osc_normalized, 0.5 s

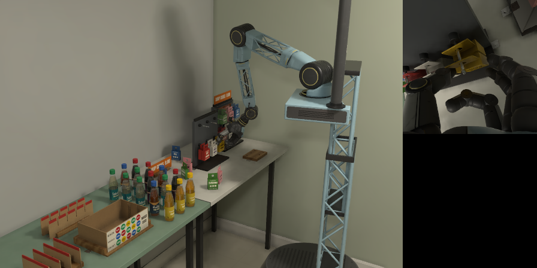R 616 -218 908, 61 8 -79, -50 -73 -46, 61, tips 0 -40 176, 30 43 179, 0 44 178, -30 -25 119. Base. Camera -190 2467 1901, 32 -90 -31, -94 -33 0

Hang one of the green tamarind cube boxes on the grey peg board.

[-0.219, 0.139, 0.120, 0.009, 0.034, -0.041, 0.22, 0.000, 0.006, 0.001, 0.000, 0.000, -0.006, 0.000, 0.000, 0.000, 0.000, 0.000, 0.000, 0.000, 0.000, 0.000]
